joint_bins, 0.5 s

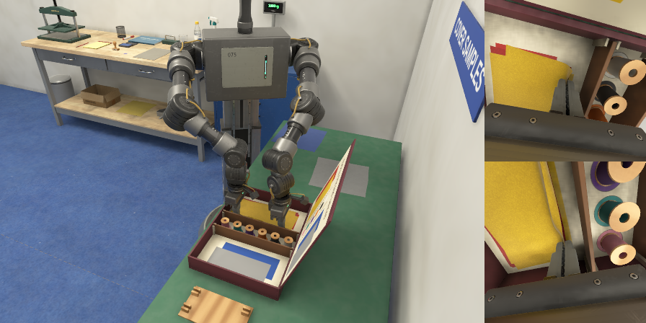R joints 80 5 -122 78 -57 -3 105, 510 -89 828, -1 0 -100, 86 -51 0, 2. L joints 78 -9 -128 43 -58 12 30, 605 73 828, 4 7 -100, 86 -50 0, 2. Torso joints 839. Base. Camera 1518 -193 1752, -82 10 -56, 12 99 0

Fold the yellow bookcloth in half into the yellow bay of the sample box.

131 127 123 130 132 131 131 11 127 129 134 128 124 124 124 11 126 128 128 128
